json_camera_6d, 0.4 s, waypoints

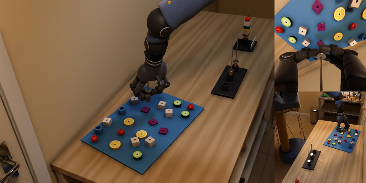R 45 13 1325, -7 66 75, -95 20 -26, 3, tips 0 -15 158, 15 8 159, -15 13 160. Base. Camera 897, -8 -81 -58
{"arm": {"position": [0.045, 0.013, 1.325], "rotation": [0.318, 0.727, -0.609, -0.946, 0.197, -0.258], "gripper": 0.003, "thumb": [0.000, -0.015, 0.158], "index": [0.015, 0.008, 0.159], "middle": [-0.015, 0.013, 0.160]}, "base": [0.000, 0.000, 0.000]}

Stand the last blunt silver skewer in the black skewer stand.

{"arm": {"position": [0.184, -0.032, 1.362], "rotation": [0.318, 0.720, -0.617, -0.946, 0.201, -0.254], "gripper": 0.000, "thumb": [0.000, -0.013, 0.157], "index": [0.015, 0.007, 0.158], "middle": [-0.015, 0.010, 0.159]}, "base": [0.000, 0.000, 0.000]}
